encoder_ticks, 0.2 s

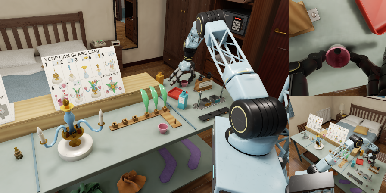R joints 64 61 -11 67 13 53 -102, 357 -792 891, 2 1 -100, 91 42 2, 47, tips 0 -36 175, 30 111 168, 0 34 178, -30 114 165. Torso joints 567. Base. Camera 283 652 1651, 22 -81 -54, -96 -27 1
2776,2742,1924,2812,2198,2655,887,47,0,-36,175,30,111,168,0,34,178,-30,114,165,567,0,0,2048

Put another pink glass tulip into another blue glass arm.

2776,2728,1923,2816,2196,2664,888,32,0,-22,173,30,110,169,0,13,172,-30,106,170,567,0,0,2048
